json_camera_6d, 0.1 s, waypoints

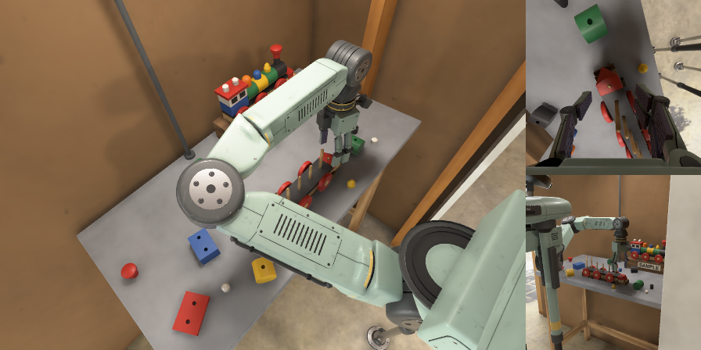R 180 -69 730, 7 59 80, 40 72 -57, 70. Base. Camera 667, -9 -59 -81
{"arm": {"position": [0.180, -0.069, 0.730], "rotation": [0.914, -0.363, 0.183, 0.400, 0.720, -0.568], "gripper": 0.070}, "base": [0.000, 0.000, 0.000]}

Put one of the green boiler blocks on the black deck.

{"arm": {"position": [0.203, -0.086, 0.742], "rotation": [0.958, -0.270, 0.097, 0.274, 0.764, -0.584], "gripper": 0.070}, "base": [0.000, -0.001, 0.000]}
